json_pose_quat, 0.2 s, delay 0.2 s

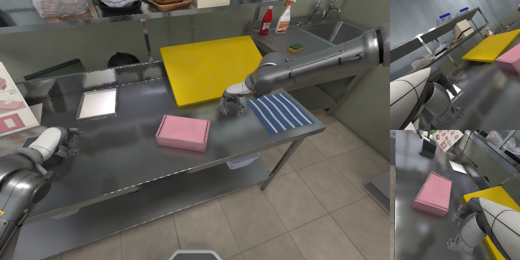R 658 -154 990, -4 -10 -99, 51 85 -11, 36, tips 14 25 134, 25 77 135, 7 77 135, -11 43 72. L 496 416 988, 48 -5 -88, -87 9 -48, 18, tips 15 -27 134, 16 -74 135, 7 -47 80, -10 -43 72. Base. Head 0 49. Camera 131 1 1479, 66 0 -75, 0 -100 0
{"right": {"position": [0.658, -0.154, 0.990], "rotation": [0.008, -0.266, -0.962, 0.054], "gripper": 0.036, "thumb": [0.014, 0.025, 0.134], "index": [0.025, 0.077, 0.135], "middle": [0.007, 0.077, 0.135], "ring": [-0.011, 0.043, 0.072]}, "left": {"position": [0.496, 0.416, 0.988], "rotation": [0.165, -0.650, 0.719, -0.184], "gripper": 0.018, "thumb": [0.015, -0.027, 0.134], "index": [0.016, -0.074, 0.135], "middle": [0.007, -0.047, 0.080], "ring": [-0.010, -0.043, 0.072]}, "base": [0.000, 0.000, 0.000], "head": [0.001, 0.850]}

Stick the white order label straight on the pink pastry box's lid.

{"right": {"position": [0.642, -0.149, 0.988], "rotation": [0.018, -0.327, -0.943, 0.052], "index": [0.026, 0.077, 0.135], "ring": [-0.011, 0.043, 0.071]}, "left": {"position": [0.445, 0.517, 0.988], "rotation": [0.207, -0.696, 0.660, -0.192], "thumb": [0.014, -0.027, 0.134]}, "head": [0.004, 0.850]}
